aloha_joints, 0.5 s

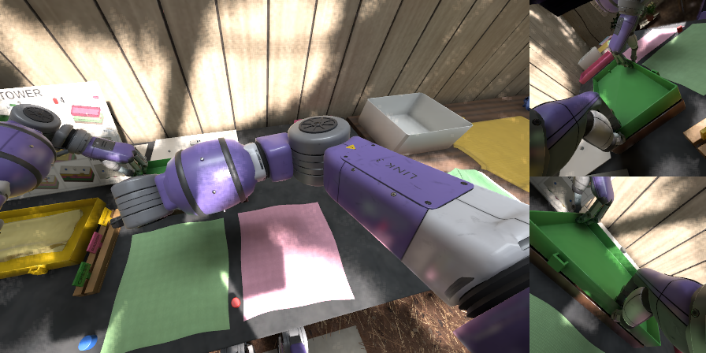R joints 102 -3 -98 95 35 -104 92, 462 101 56, 5 -26 -96, 100 -1 5, 0, tips 13 40 123, 20 52 125, 2 53 126, -13 53 122. L joints 92 37 -49 40 97 -90 -96, 592 300 57, 6 -4 -100, 1 100 -4, 0, tips 15 -40 124, 19 -52 124, 4 -52 125, -12 -52 122. Torso joints 407. Base. Camera 169 -16 481, 61 -13 -78, -21 -98 0
[1.598, 0.653, -0.847, 0.706, 1.700, -1.566, -1.683, 0.00, 0.015, -0.040, 0.124, 0.019, -0.052, 0.124, 0.004, -0.052, 0.125, -0.012, -0.052, 0.122, 1.774, -0.047, -1.703, 1.652, 0.613, -1.818, 1.605, 0.00, 0.013, 0.040, 0.123, 0.020, 0.052, 0.125, 0.002, 0.053, 0.126, -0.013, 0.053, 0.122, 0.407, 0.000, 0.000, 0.000]

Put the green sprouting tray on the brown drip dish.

[1.594, 0.646, -0.847, 0.687, 1.698, -1.556, -1.696, 0.01, 0.020, -0.072, 0.107, 0.020, -0.038, 0.118, 0.005, -0.044, 0.120, -0.011, -0.042, 0.117, 1.718, -0.045, -1.663, 1.641, 0.549, -1.843, 1.563, 0.00, 0.017, 0.071, 0.108, 0.020, 0.033, 0.115, 0.004, 0.041, 0.119, -0.011, 0.046, 0.119, 0.407, 0.000, 0.000, 0.000]
